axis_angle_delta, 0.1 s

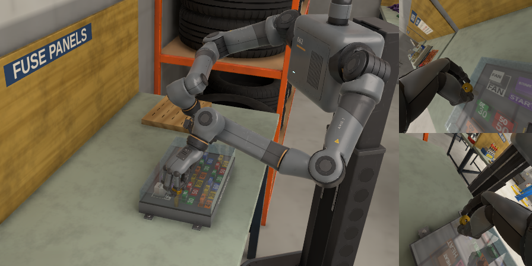R 418 -124 100, 1 0 -100, -100 -1 -1, 25, tips 17 25 124, 25 66 124, 6 67 125, -13 40 67. L 591 156 102, -1 1 -100, -90 -44 0, 23, tips 17 -24 124, 25 -64 125, 6 -64 125, -13 -41 66. Base. Camera 884 1236 872, -28 -84 -46, -96 28 5

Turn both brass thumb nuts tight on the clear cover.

right position: -0.1 0.0 0.0; rotation: -0.01 0.01 -1.00 5.7; gripper: 1.0; thumb: 0.0 0.6 -0.2; index: 0.0 -0.2 0.0; middle: 0.0 -0.5 -0.2; ring: 0.0 0.0 0.0
left position: -0.1 0.0 -0.1; rotation: 0.00 0.01 -1.00 20.8; gripper: 0.7; thumb: 0.1 -1.2 -0.2; index: -0.1 0.6 -0.1; middle: 0.0 0.4 -0.2; ring: 0.0 0.0 -0.2
base: 0.0 0.0 0.0
